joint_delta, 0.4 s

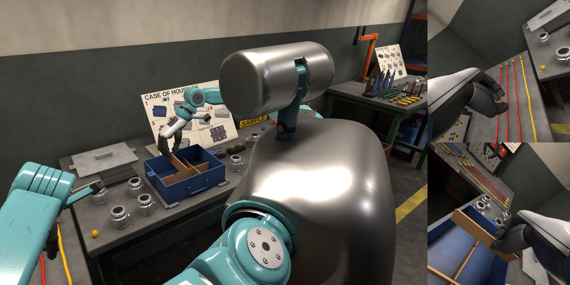R joints 99 60 -84 107 101 -55 -14, 512 -193 981, 2 6 -100, 52 85 6, 0, tips 15 41 124, 21 53 126, 4 54 125. L joints 130 74 -105 129 74 -74 57, 472 300 1033, 0 0 -100, -100 0 0, 15, tips 15 -31 124, 21 -62 125, 4 -62 125. Torso joints 248. Base. Camera 15 480 1463, 39 -80 -47, -90 -44 0

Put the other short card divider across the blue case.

R504501478501499518496501t502516494i500489496m500495498 L500500500500500499500501t500500500i500501500m500501500 B500500500
